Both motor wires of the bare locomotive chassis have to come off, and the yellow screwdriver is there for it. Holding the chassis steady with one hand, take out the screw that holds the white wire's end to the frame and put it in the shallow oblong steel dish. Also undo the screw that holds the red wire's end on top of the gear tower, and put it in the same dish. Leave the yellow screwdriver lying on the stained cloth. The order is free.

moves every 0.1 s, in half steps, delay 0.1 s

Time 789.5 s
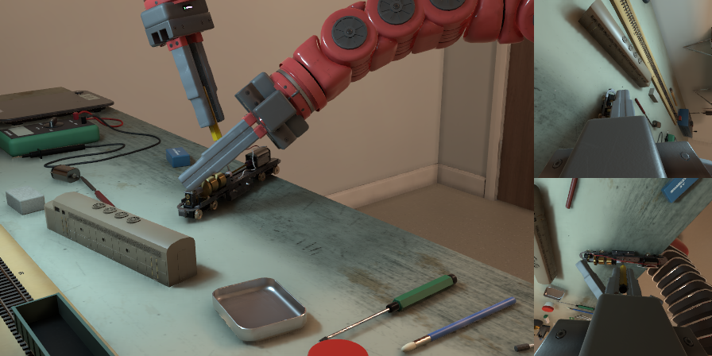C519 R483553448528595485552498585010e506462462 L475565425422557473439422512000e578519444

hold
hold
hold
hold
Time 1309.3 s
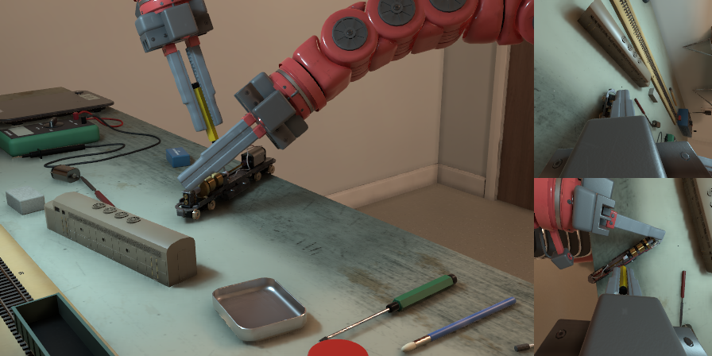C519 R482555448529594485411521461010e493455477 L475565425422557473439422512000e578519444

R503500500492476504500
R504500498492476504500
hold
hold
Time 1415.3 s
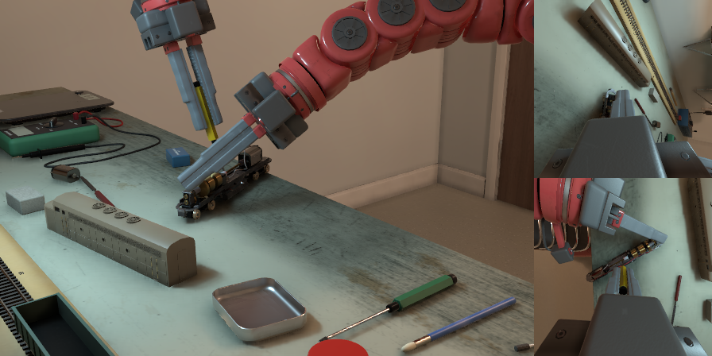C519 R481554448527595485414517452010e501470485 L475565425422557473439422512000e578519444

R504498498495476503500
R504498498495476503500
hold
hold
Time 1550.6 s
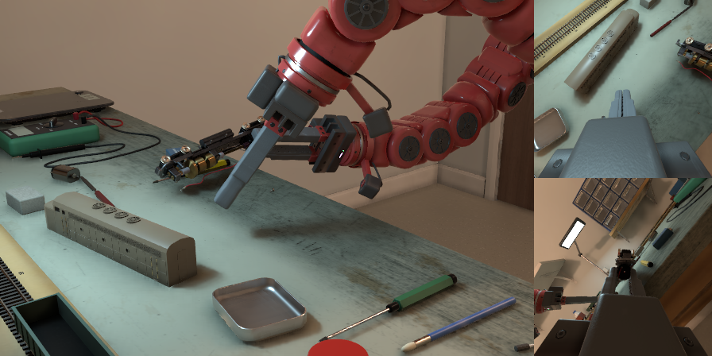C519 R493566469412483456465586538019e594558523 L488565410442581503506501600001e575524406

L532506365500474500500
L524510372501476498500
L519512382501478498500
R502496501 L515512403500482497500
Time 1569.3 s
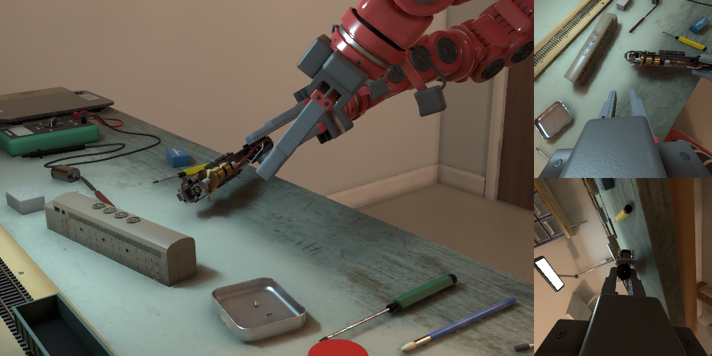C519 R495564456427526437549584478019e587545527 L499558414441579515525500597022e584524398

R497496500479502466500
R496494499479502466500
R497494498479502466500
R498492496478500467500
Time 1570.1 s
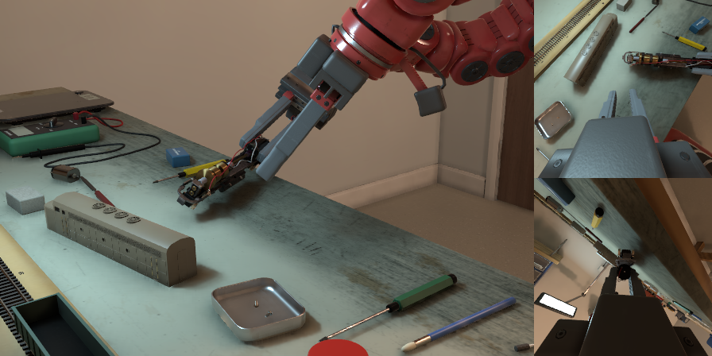C519 R494564455440538430577551462019e580545523 L499558414441579515525500597022e584524398

R495496496479502466500e463506489
R495496496479502466500
R497496498479500466500
R494494498479500466500
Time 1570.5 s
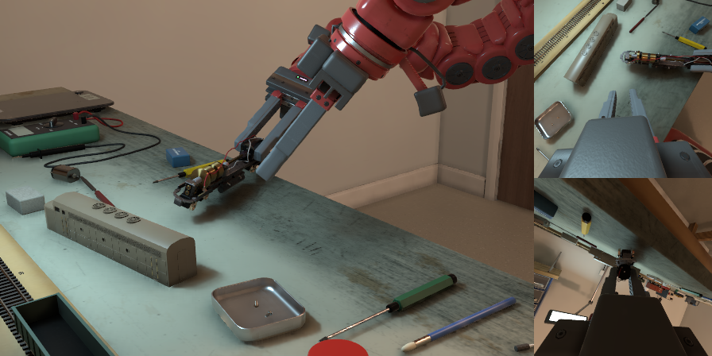C519 R493564454448542426585530457019e575546521 L499558414441579515525500597022e584524398

R497496500479500466500
R496494499479502468500
R498494499484502478500
hold
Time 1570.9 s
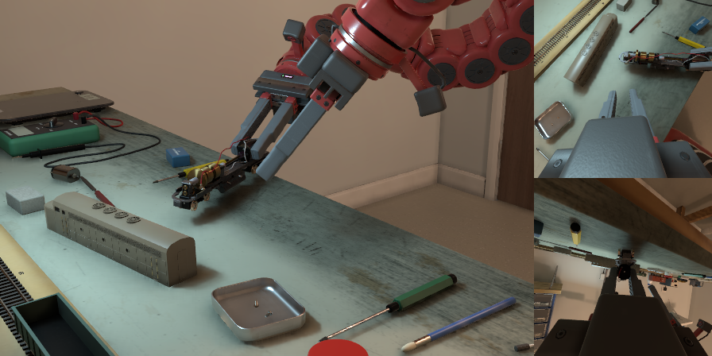C519 R491564454456543421589507455019e569547520 L499558414441579515525500597022e584524398

hold
hold
hold
hold
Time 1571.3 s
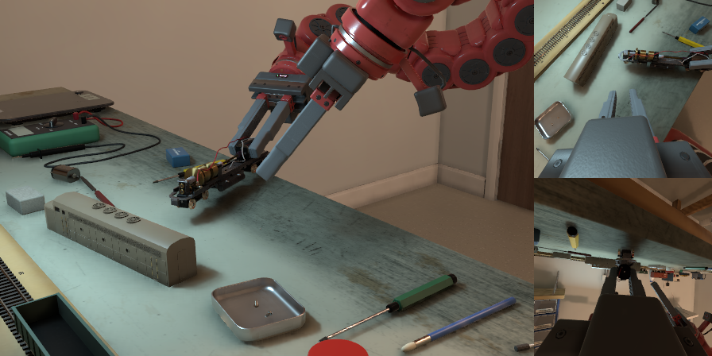C519 R491564454458543420589501454019e567547519 L499558414441579515525500597022e584524398

hold
R502498501
R502498501497500500500
hold
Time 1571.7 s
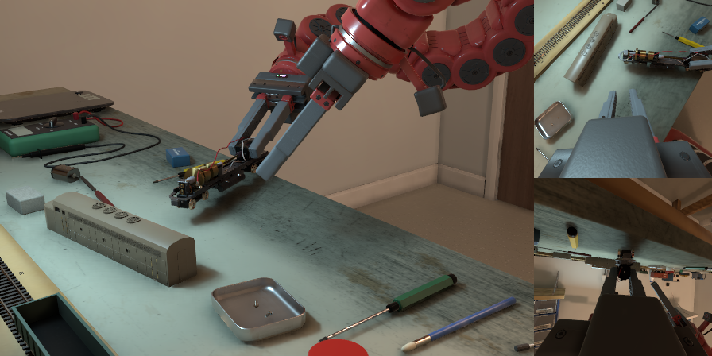C519 R491564454458543420589501454019e567547519 L499558414441579515525500597022e584524398

hold
hold
R503500500
R503506500
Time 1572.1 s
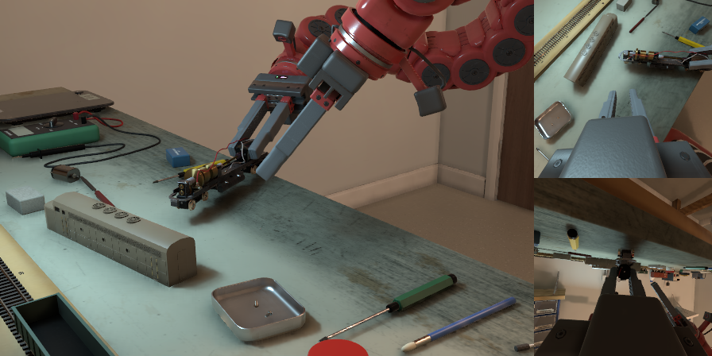C519 R491565454458542420589500454019e567548519 L499558414441579515525500597022e584524398

R503510500
R503510500
R504506501
hold
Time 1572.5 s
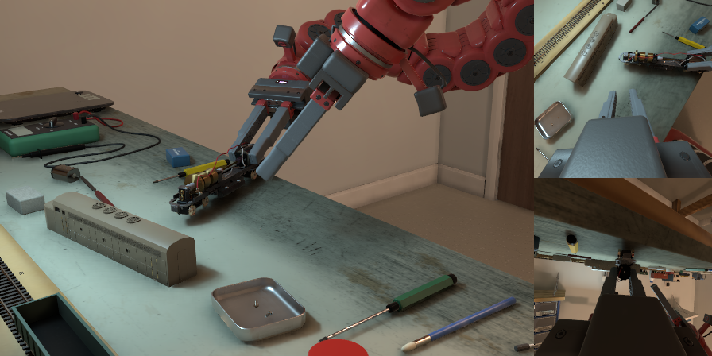C519 R491567454458542420589500454019e568548519 L499558414441579515525500597022e584524398

hold
hold
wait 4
R501494498
hold
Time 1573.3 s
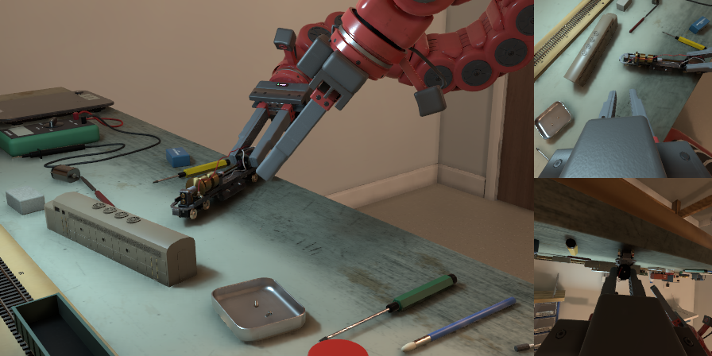C519 R491567454458542420589500454019e568548519 L499558414441579515525500597022e584524398

hold
hold
hold
R503498500500500500519
hold
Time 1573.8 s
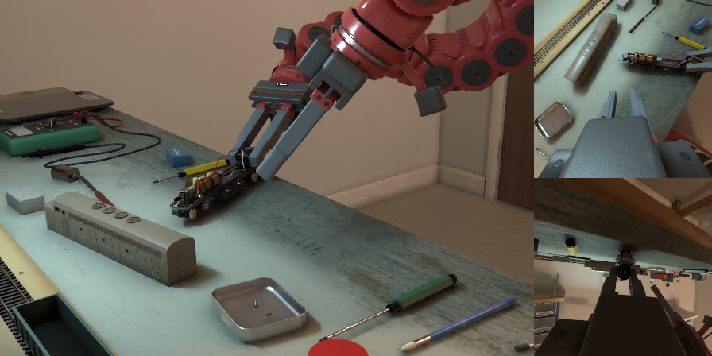C519 R491567454458542420589500454019e568548519 L499558414441579515525500597022e584524398

hold
L502498501
hold
R502498501
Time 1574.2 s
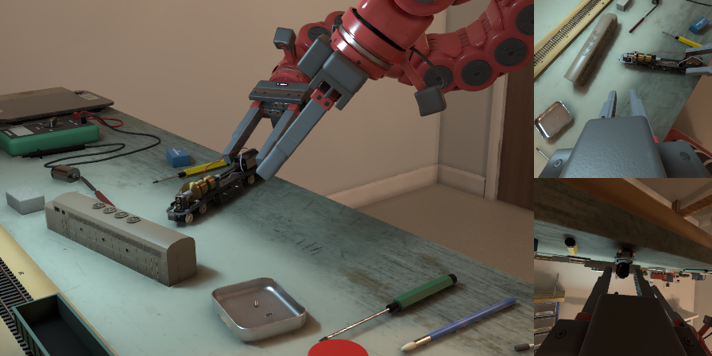C519 R491567454458542420589500454038e568548519 L499558414441579515525500597022e584524398

R503494502
R503480505
R507464508
R507452511
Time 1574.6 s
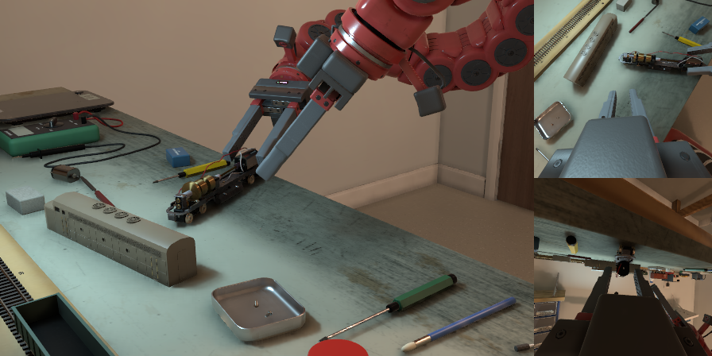C519 R491566454458542420589500454038e568548519 L499558414441579515525500597022e584524398

R505448514500500500532e492480517
R498450522501504498500
R491454528501506498500
R476460547502514497500
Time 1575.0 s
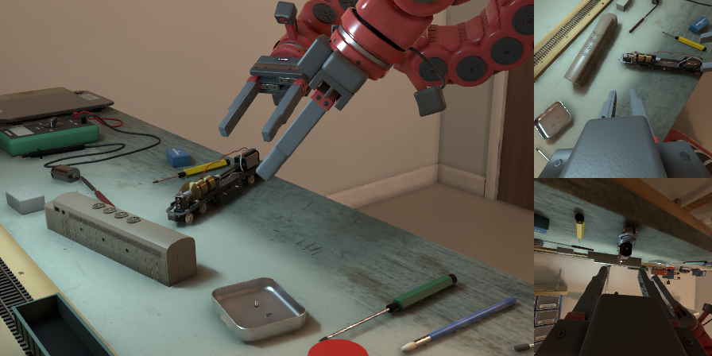C519 R491558457457543420588500453059e567545521 L499558414441579515525500597022e584524398

R460466568505522494500
R445470589506530492500
R435472602506534492500e474472543
R430472608509536492500
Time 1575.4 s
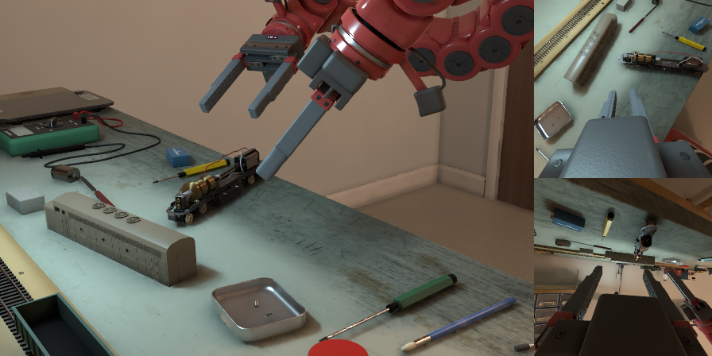C519 R485553468450547427582498442070e564542525 L499558414441579515525500597022e584524398

R431472611507538491500
R431470611509538492500
R431472611509538492500e464462540
R432472609509538492500e462460539
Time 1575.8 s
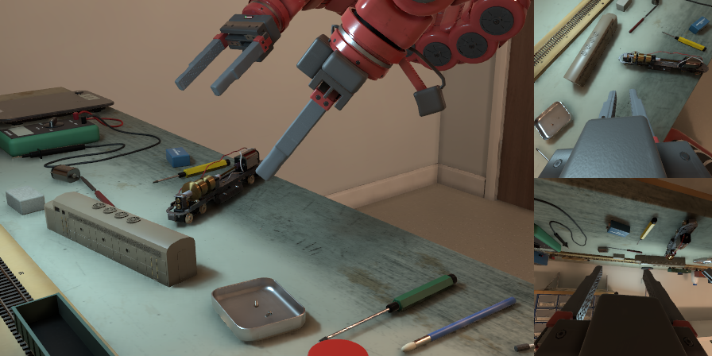C519 R473549486439553441568497427070e559537532 L499558415441579515525500597022e584524398

R432472612509538492500e458458538
R432470612509540492500e456456534
R435474612507538491500e452458531
R438472604509536492500e453456527
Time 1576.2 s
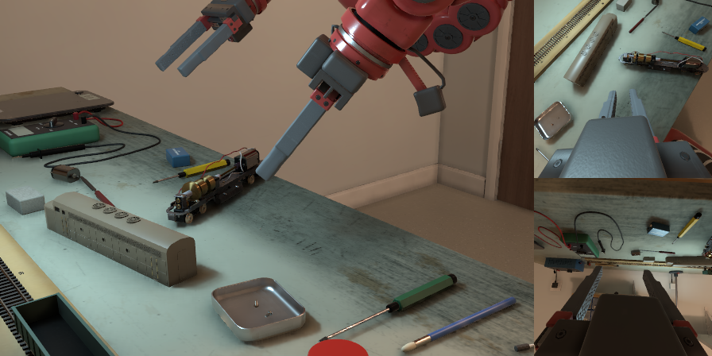C519 R462545504431559457551498414070e553530538 L499558415441579515525500597022e584524398

R443474595508534493500e456460521
R453478580508528493500
R464482566507524495500
R479490542
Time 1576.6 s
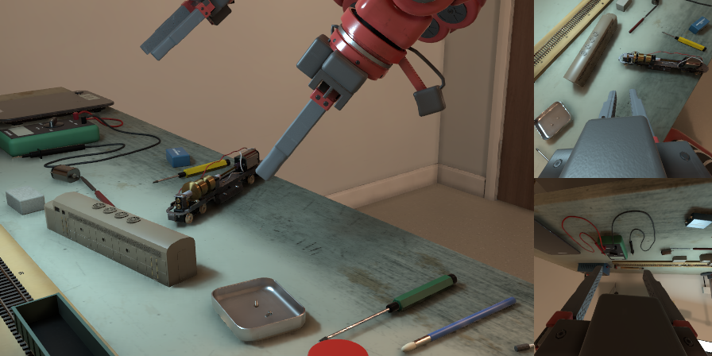C519 R452541519427563472535499406070e545523543 L499558415441579515525500597022e584524398

hold
hold
hold
hold
L494492521500490503504
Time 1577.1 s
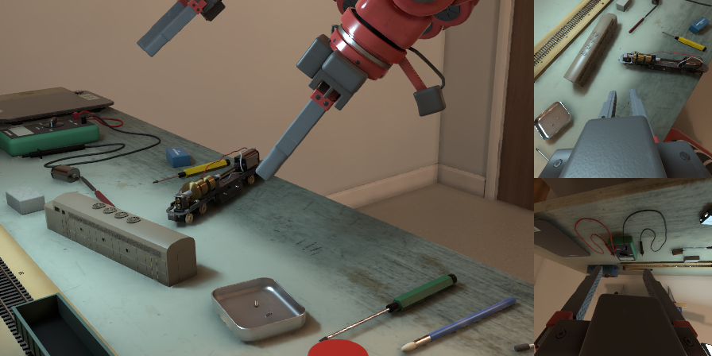C519 R450540523427564477531500405070e543521544 L499558415441579515525500597022e584524398

L485486544500480503500
R503496500 L476482573500468503500
L470478591500458503500
L467478601500452503500
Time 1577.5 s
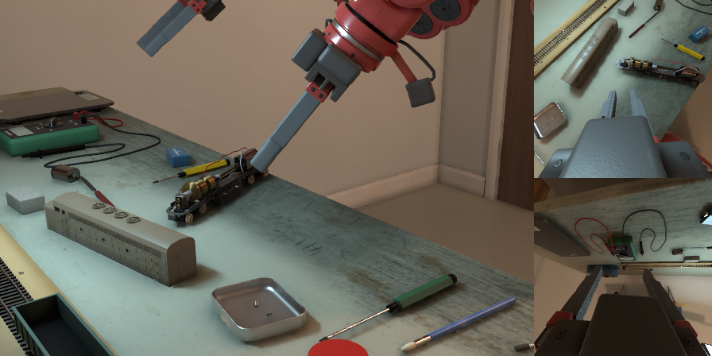C519 R450540523427564477531500405070e543521543 L496556420439578510517500599022e582524404

L466478605499450504500
L466484605499452504500
L463488608499452507500
L464498611499454507500
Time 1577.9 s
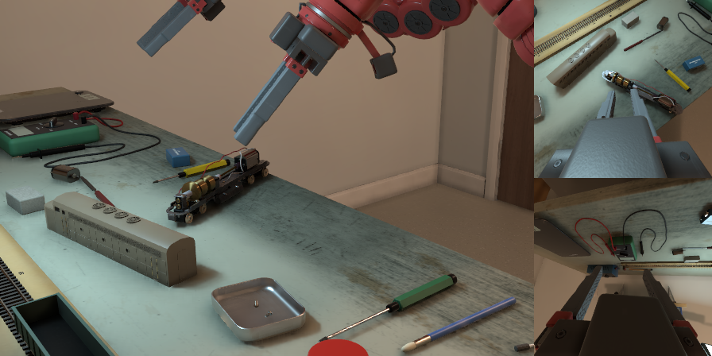C519 R450540523427564477530500405070e543521543 L490554437437578493490500600026e574523424

L465510612498454506500
L468516609498458506500
L471518599496462505500
L477526581498468503500
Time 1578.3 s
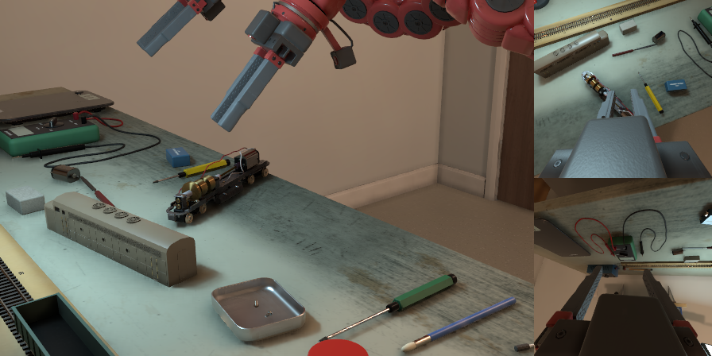C519 R450540523427564477530500405070e543521543 L483555455439576477465500594026e568520450

L481532564499474502500
L483536548499482502500
L487538533499486502500
L491526521
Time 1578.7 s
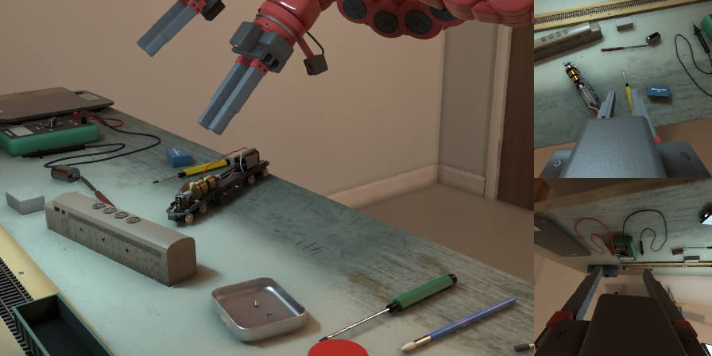C519 R450540523427564477530500405070e543521543 L479560466443575466450500586026e564515470

hold
hold
hold
hold
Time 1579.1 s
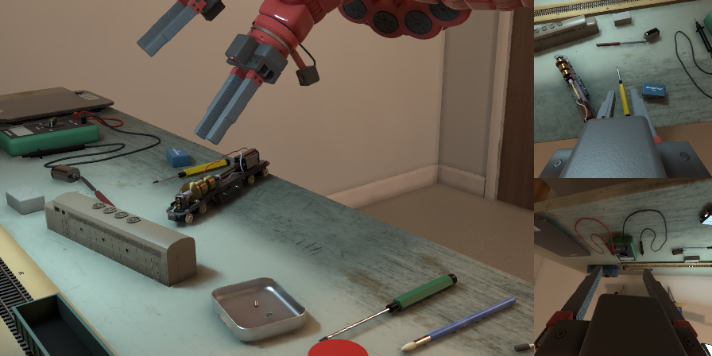C519 R450540523427564477531500405070e543521543 L478564469443574464447500585026e563513475

hold
hold
L502498497
hold
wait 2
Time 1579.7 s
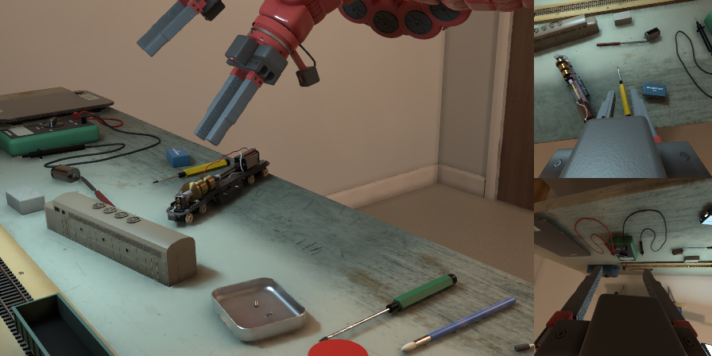C519 R450540523427564477531500405070e543521543 L478564469443574464447500585026e563513475

hold
L498508496
L495518493
L492526491e490488510
L492530494e490486513
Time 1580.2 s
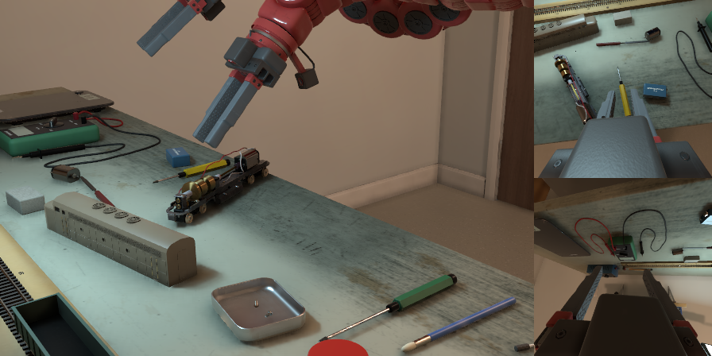C519 R450540523427564477531500405070e543521543 L477566468443574464447500585026e563513475

L492528494
L494528495
L491522495
L495522493
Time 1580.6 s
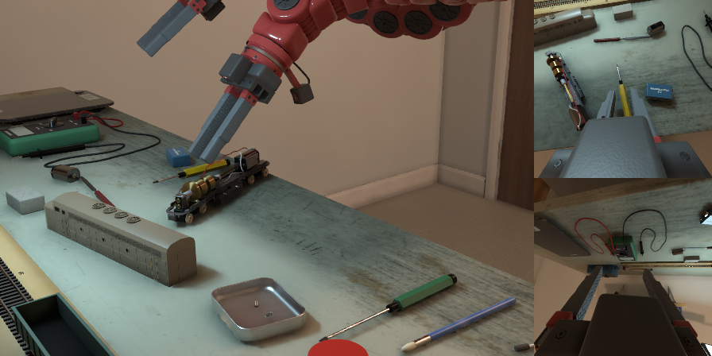C519 R450540523427564477531500405070e543521543 L475570467443574464447500585026e561511477

L497514498
hold
hold
L503496500500500500474
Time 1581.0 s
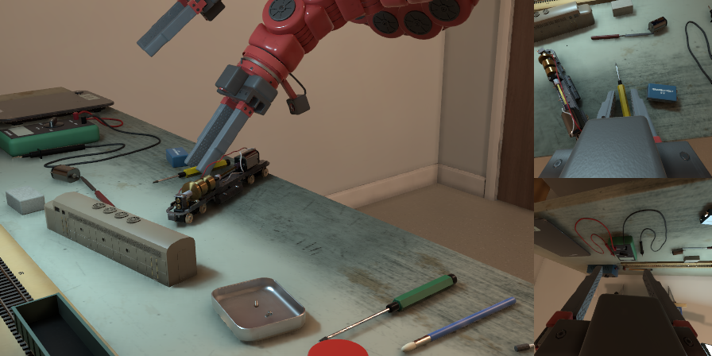C519 R450540523427564477531500405070e543521543 L474574467443574464447500585026e560510478

hold
hold
hold
hold
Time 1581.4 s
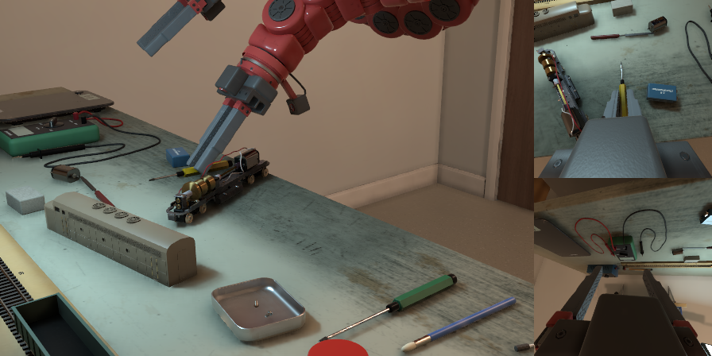C519 R450540523427564477531500405070e543521543 L474574467443574464447501585011e560510478

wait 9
L504474498
L504452498
L509436495
L516432492
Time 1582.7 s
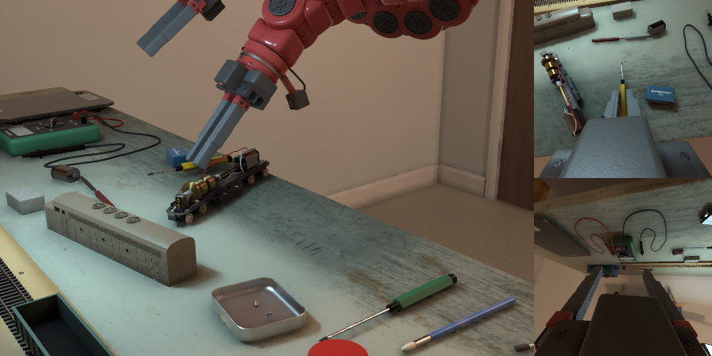C519 R450540523427564477531500405070e543521543 L474571467443574464447500585011e560510477

L521438486
L521442489
L516460492
hold
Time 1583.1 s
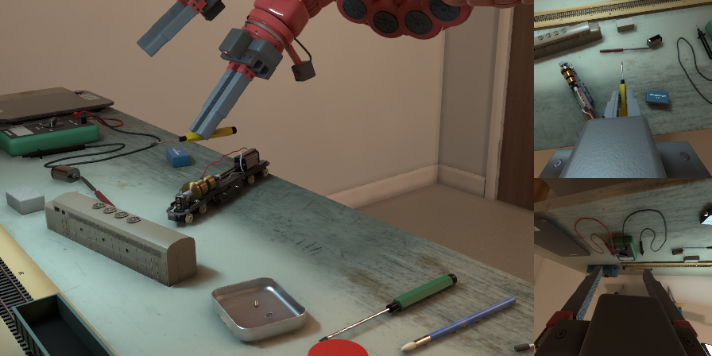C519 R450540523427564477531500405070e543521543 L476560465443574464447500585011e563511473

hold
hold
hold
L509488479501508498500
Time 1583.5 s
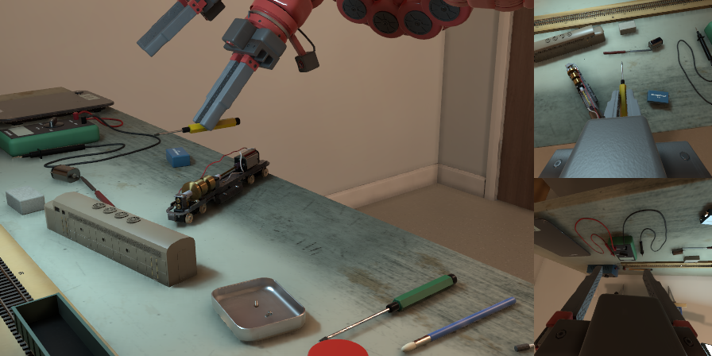C519 R450540523427564477531500405070e543521543 L477558465443574464447501585011e563511472

L519476459501518498500
L530466432503528500500e522526365
L541464415501534498500
L549470401501532496500
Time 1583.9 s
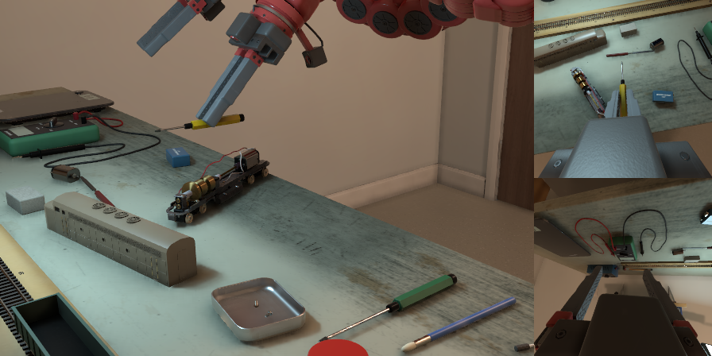C519 R450540523427564477531500405070e543521543 L479555460441575469453500588011e564514461

L557480392501524493500
L563494381501514493500
L564502373501506493500
R503496500 L565502368502502494500
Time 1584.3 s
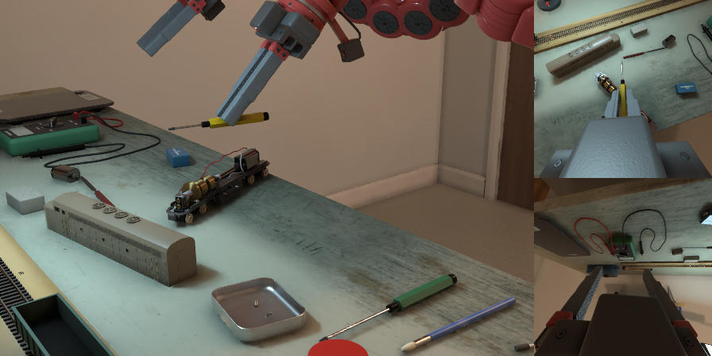C519 R450540523427564477531500405070e543521544 L489551440439576478467500594011e571518430

L567504367503502492500
L565504365502500494500e556504384
L568504365502498494500
L569504366502496494500
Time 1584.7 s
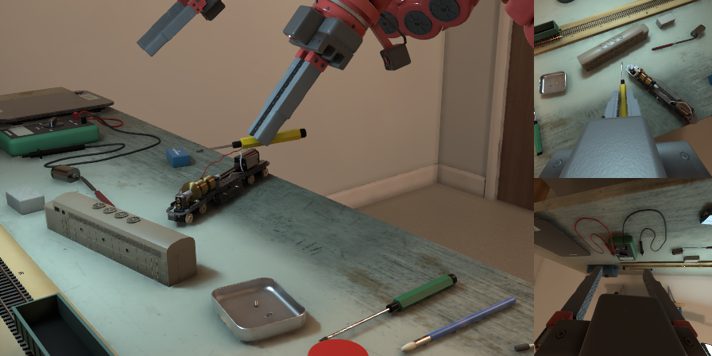C519 R450540523427564477531500405070e543521543 L497552422441578480467500595011e578519415

L572506369502494494500
L574504370501492496500e571494406
L576502371501488498500e579476399
L580502372501486498500e587470403
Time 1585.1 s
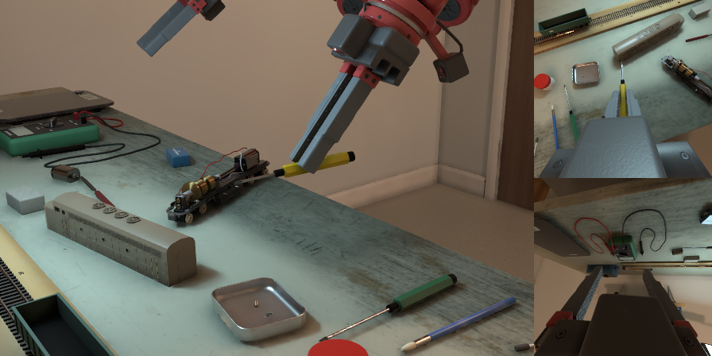C519 R450540523427564477531500405070e543521543 L508553400444580479465500594011e588519399

L583502375501482498500e587476418
L586502377501480498500e585486434
L588504378501480498500
L589502380500478500500
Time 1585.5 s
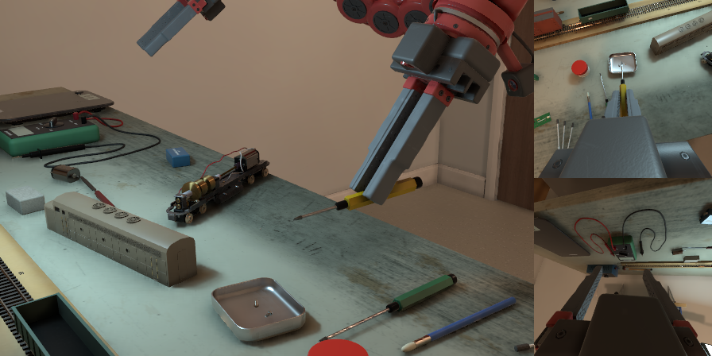C519 R450540523427564477531500405070e543521543 L521554380447581474456500590011e602515385

L589502380500478500500
L591502381499480502500
L593504382499482502500
L594506383498482503500
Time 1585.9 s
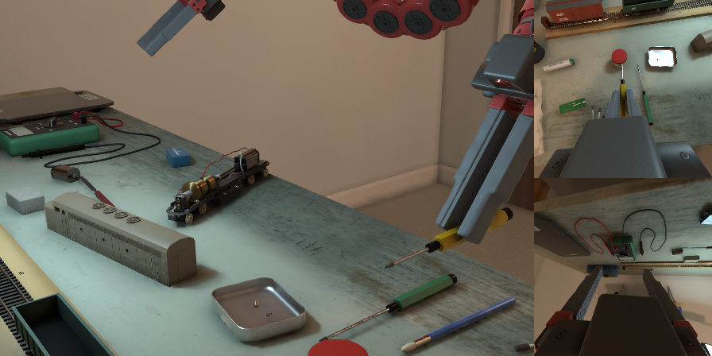C519 R450540523427564477531500405070e543521543 L535554360450581468446500584011e616515378

L597506386496484502500
L599506387496486502500
L601504391495488503500e579514491
L602506392496488505500e573520494
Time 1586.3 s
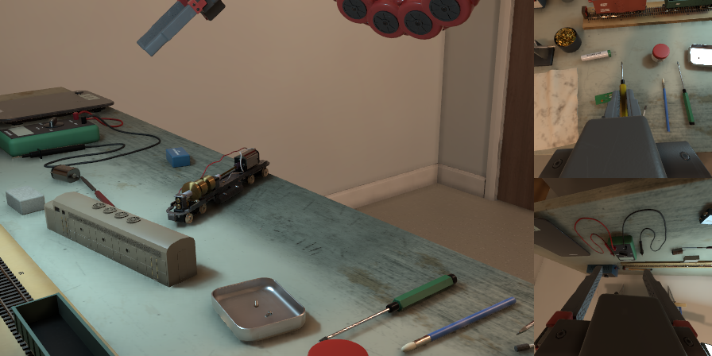C519 R450540523427564477531500405070e543521543 L550555341452580463439500579011e630516374

L603508395495488506500e575514495
L603508395495488506500
L606510395493490505500
L601512397493492505500e555516495
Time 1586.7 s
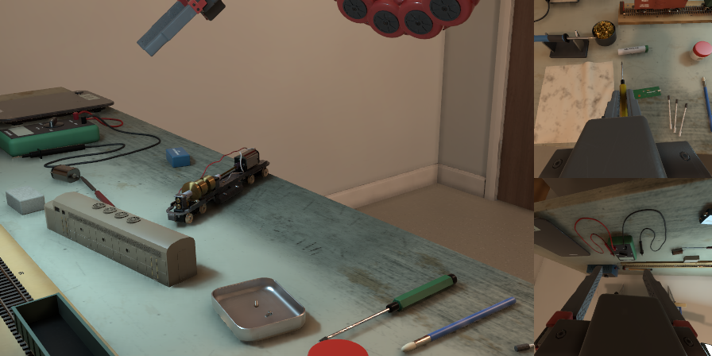C519 R450540523427564477531500405070e543521543 L567557323453578459434500575011e642518372

L599520400493492505500e541526494
L589530412
R502498501 L574536426
L558534442497498500500
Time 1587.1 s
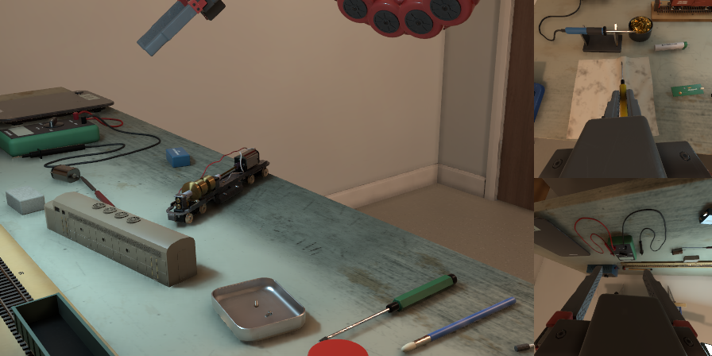C519 R450540523427564477531500405070e543521543 L583560307452575455431500572011e651521371

L546528457497498500500
L527518475
hold
L505502497
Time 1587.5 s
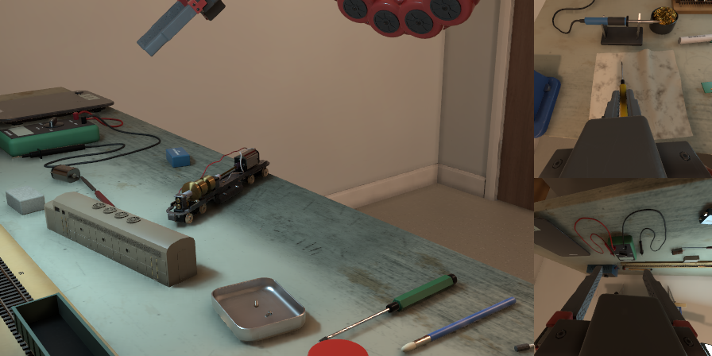C519 R450540523427564477531501405070e543521543 L591565298452574453431500572011e653523370

hold
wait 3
L500498503
hold
L500498503
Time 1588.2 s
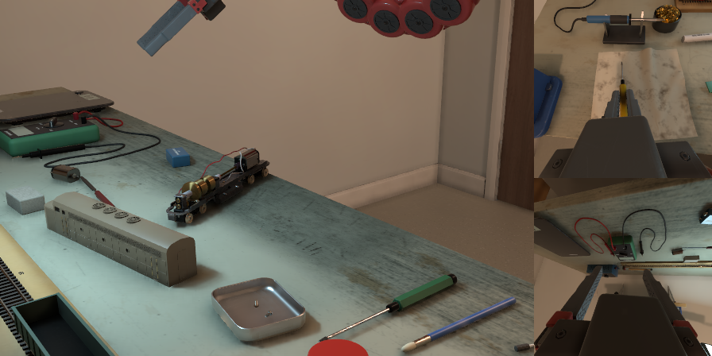C519 R450540523427564477531501405070e543521543 L591566298452574453430500572011e653524370

L500498503
hold
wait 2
L501510496500502500500
L499520492
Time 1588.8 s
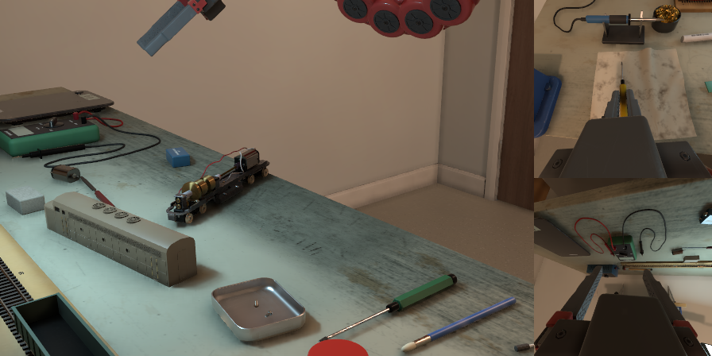C519 R450540523427564477531501405070e543521543 L591566298452574453430500572011e653524370

L497528488500504500500
L495530486500504500500
L497528488500504500500
L499524492
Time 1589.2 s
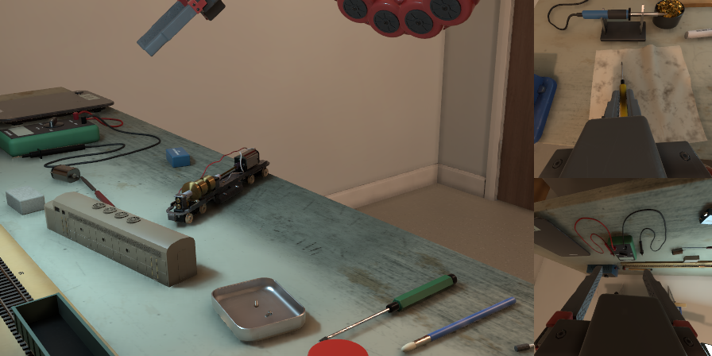C519 R450540523427564477531501405070e543521543 L590571296451574454432500573011e651526369

L499514494500502500500
hold
hold
hold
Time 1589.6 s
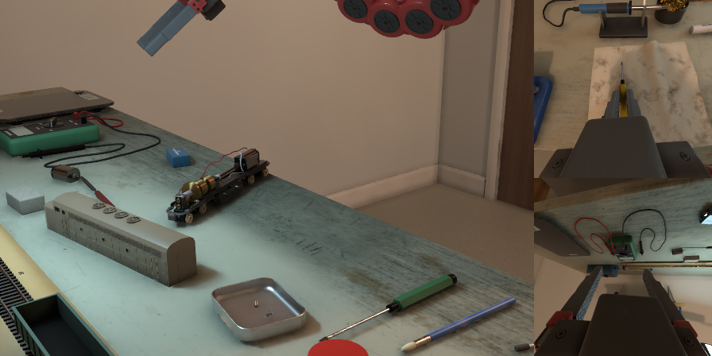C519 R450540523427564477531501405070e543521543 L590573295450574455433500574011e649527369

hold
L502498501500500500517
hold
hold
hold
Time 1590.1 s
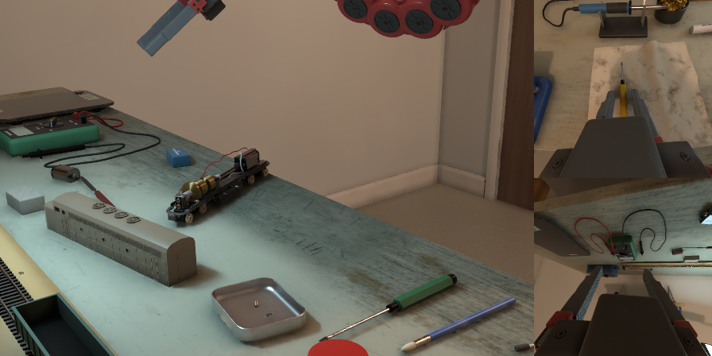C519 R450540523427564477531501405070e543521543 L590573295451574455433500574028e649527369

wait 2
L503490502
L506472505
L509456507
L511446509
L516440512501498498540
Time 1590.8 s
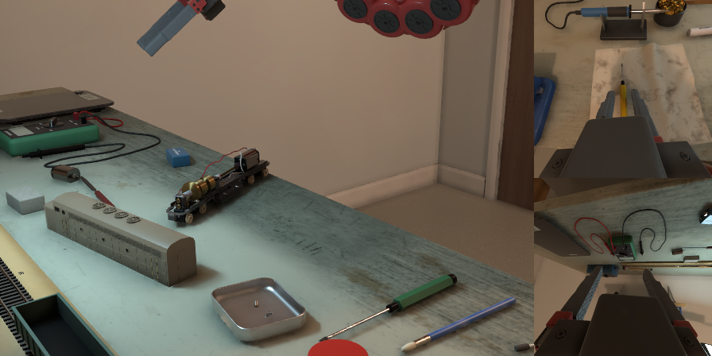C519 R450540523427564477531501405070e543521543 L590570296451574455433500574028e650526368

L524434514502496497540
L532426518505492497540
L538420522507490495537
L541422522507490495500
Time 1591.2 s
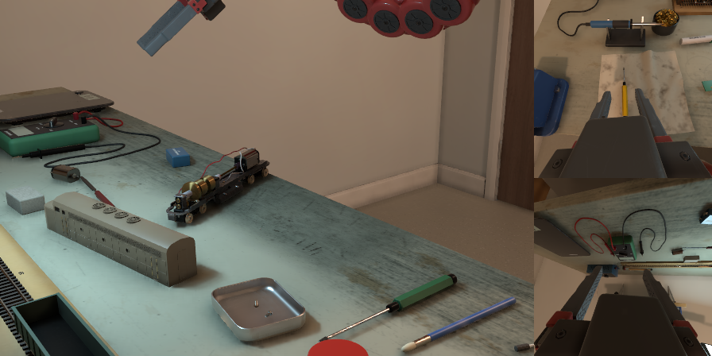C519 R450540523427564477531501405070e543521543 L594560298453576455431501573048e654520368

L538434522507490495500
L530452516
L519472512
L510486503501498498500
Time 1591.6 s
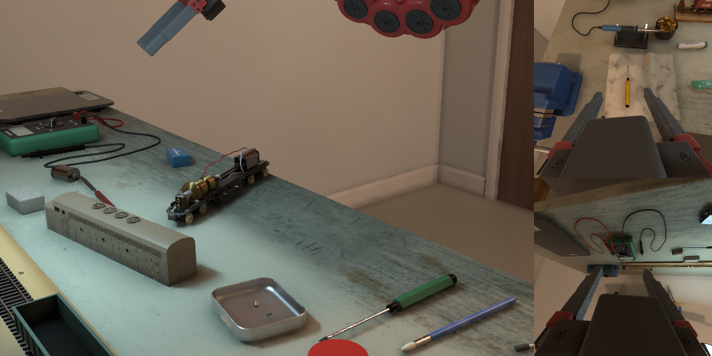C519 R450540523427564477531501405070e543521543 L599549301457578454427500569071e659513368

hold
hold
L502498501
hold
